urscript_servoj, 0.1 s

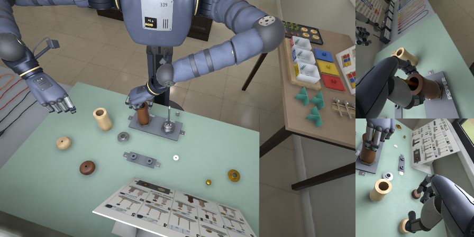R joints 91 80 -95 114 101 -51 -21, 470 -303 193, 0 0 -100, 65 76 0, 29, tips 16 16 107, 16 78 107, 6 43 74, -10 40 66, -21 39 59. L joints 101 21 -118 109 101 -28 -14, 403 -55 128, 0 1 -100, 5 100 1, 44, tips 15 -16 124, 24 -75 125, 7 -76 125, -10 -43 56, -22 -42 51. Torso joints 769. Base. Camera 847 41 711, -55 8 -83, 1 100 9
servoj([1.5880, 1.3971, -1.6592, 1.9829, 1.7663, -0.8905, -0.3665]) # right
rq_move(177) # right
set_thumb([0.016, 0.016, 0.107]) # right
set_index([0.016, 0.078, 0.107]) # right
set_middle([0.006, 0.043, 0.074]) # right
set_ring([-0.010, 0.040, 0.066]) # right
set_little([-0.021, 0.039, 0.059]) # right
servoj([1.7552, 0.3615, -2.0538, 1.9033, 1.7635, -0.4939, -0.2415]) # left
rq_move(137) # left
set_thumb([0.015, -0.016, 0.124]) # left
set_index([0.024, -0.075, 0.125]) # left
set_middle([0.007, -0.076, 0.125]) # left
set_ring([-0.010, -0.043, 0.056]) # left
set_little([-0.022, -0.042, 0.051]) # left
set_torso([0.769])
set_base([0.000, 0.000, 0.0000])

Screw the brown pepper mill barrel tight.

servoj([1.6324, 1.3981, -1.7189, 1.9818, 1.7730, -0.8735, -0.3750]) # right
set_thumb([0.015, 0.016, 0.107]) # right
servoj([1.5606, 0.3884, -1.8331, 1.7951, 1.8970, -0.7604, -0.6755]) # left
rq_move(176) # left
set_thumb([0.016, -0.037, 0.120]) # left
set_index([0.023, -0.065, 0.123]) # left
set_middle([0.006, -0.065, 0.122]) # left
set_little([-0.021, -0.042, 0.051]) # left
set_torso([0.772])
